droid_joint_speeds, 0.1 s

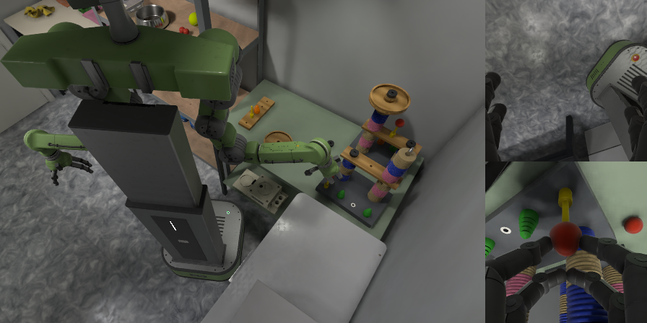R joints 94 -15 24 98 163 98 35, 107 -628 876, 19 -44 -88, 92 39 0, 24, tips 18 -20 146, 18 20 146, -18 7 142, -18 -7 142. L joints 102 -18 29 95 130 135 148, 11 508 842, 0 0 -100, 51 -86 0, 126, tips 18 74 147, 18 -74 147, -18 -74 147, -18 74 147. Torso joints 777. Base. Camera -546 -357 1942, 53 9 -84, 12 -99 -3

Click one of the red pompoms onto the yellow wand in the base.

[0.00, 0.00, 0.00, 0.00, 0.00, 0.00, 0.00, 0.79, -0.002, -0.013, 0.004, 0.000, 0.012, 0.002, 0.000, 0.022, 0.010, 0.000, -0.023, 0.010, 0.00, 0.00, 0.00, 0.00, 0.00, 0.00, 0.00, 0.00, 0.000, 0.000, 0.000, 0.000, 0.000, 0.000, 0.000, 0.000, 0.000, 0.000, 0.000, 0.000, 0.000, 0.000, 0.000, 0.00]
